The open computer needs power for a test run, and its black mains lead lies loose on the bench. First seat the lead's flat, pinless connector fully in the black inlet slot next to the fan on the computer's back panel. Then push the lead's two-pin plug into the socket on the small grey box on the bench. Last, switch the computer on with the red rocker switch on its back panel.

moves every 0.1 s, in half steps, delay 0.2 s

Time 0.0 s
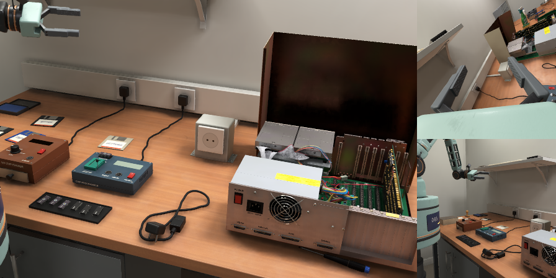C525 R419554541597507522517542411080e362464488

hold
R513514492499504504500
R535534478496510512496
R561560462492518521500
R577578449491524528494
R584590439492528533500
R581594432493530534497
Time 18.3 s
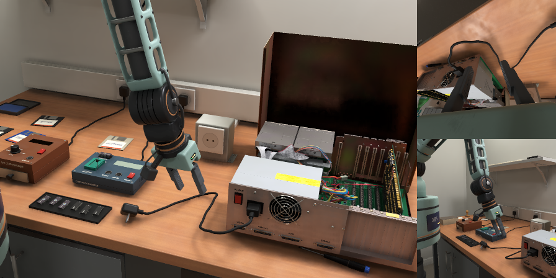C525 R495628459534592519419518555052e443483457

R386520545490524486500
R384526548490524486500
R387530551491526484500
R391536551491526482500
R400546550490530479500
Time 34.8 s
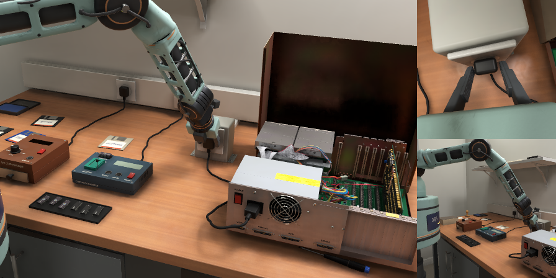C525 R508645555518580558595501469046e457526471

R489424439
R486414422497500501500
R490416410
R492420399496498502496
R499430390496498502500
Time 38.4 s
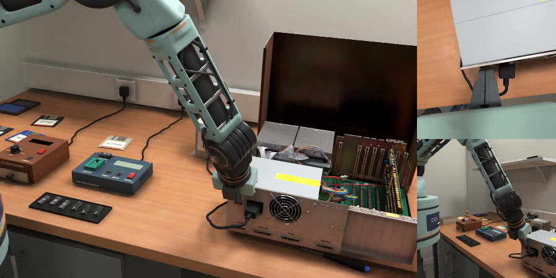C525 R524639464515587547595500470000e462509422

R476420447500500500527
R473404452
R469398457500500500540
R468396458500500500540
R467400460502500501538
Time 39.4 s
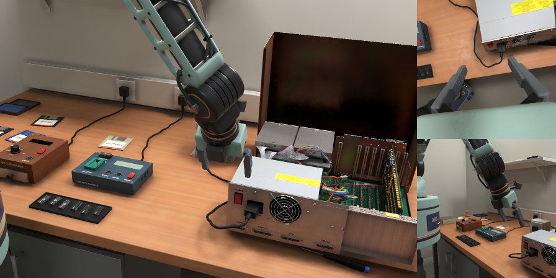C525 R515606448515586548595500470080e445481415

hold
hold
hold
hold
hold
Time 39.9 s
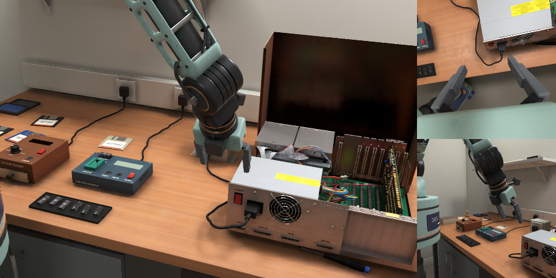C525 R514605448515586548595500470080e445480415

R498500499
hold
hold
hold
hold
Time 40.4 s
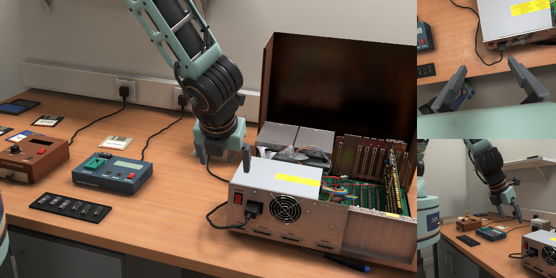C525 R514605448515586548595500470080e445480415

hold
hold
hold
hold
hold
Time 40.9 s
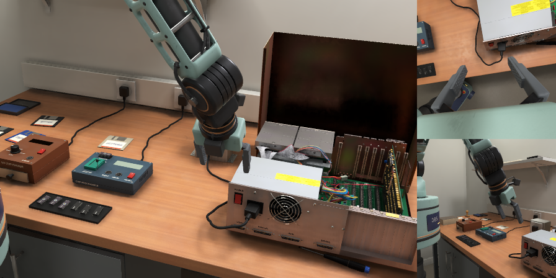C525 R514605448515586548595500470080e445480415

hold
hold
hold
hold
hold
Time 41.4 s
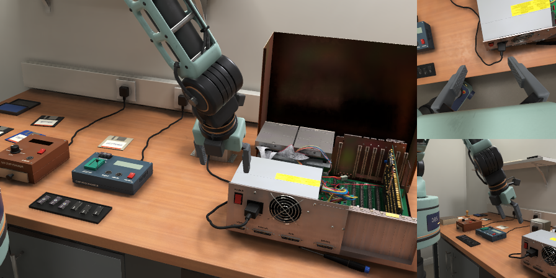C525 R514605448515586548595500470080e445480415

hold
hold
hold
hold
hold
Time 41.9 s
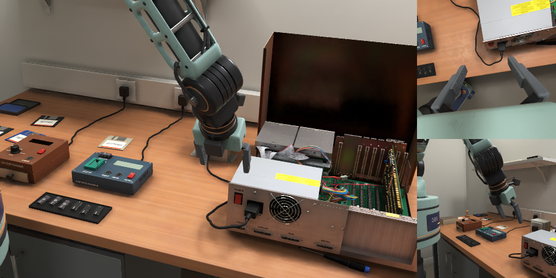C525 R514605448515586548595500470080e445480415

hold
hold
hold
hold
hold
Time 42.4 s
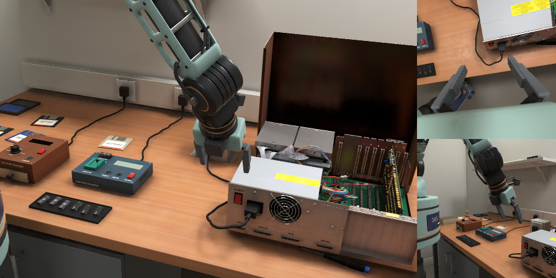C525 R514605448515586548595500470080e445480415

hold
hold
hold
hold
hold
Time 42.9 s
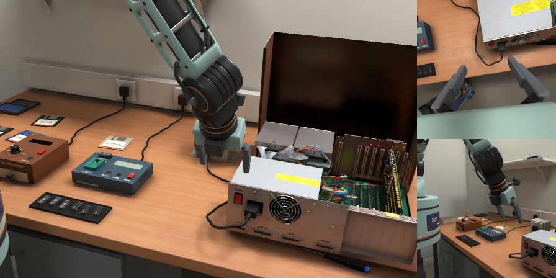C525 R514605448515586548595500470080e445480415

hold
hold
hold
hold
hold
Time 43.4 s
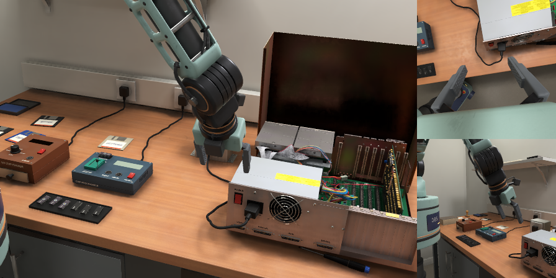C525 R514605448515586548595500470080e445480415

hold
hold
hold
hold
hold
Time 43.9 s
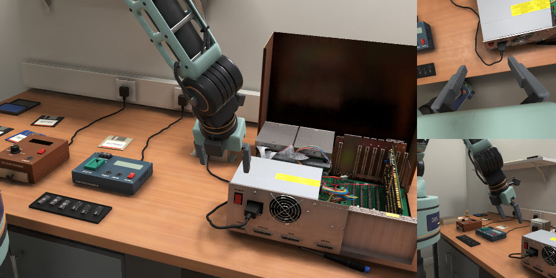C525 R514605448515586548595500470080e445480415

hold
hold
hold
hold
hold
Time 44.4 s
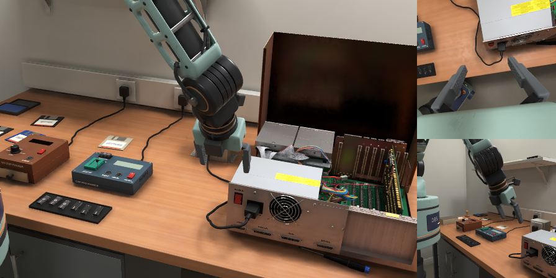C525 R514605448515586548595500470080e445480415

hold
hold
hold
hold
hold
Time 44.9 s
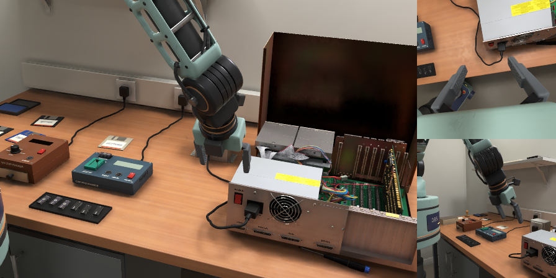C525 R514605448515586548595500470080e445480415

done
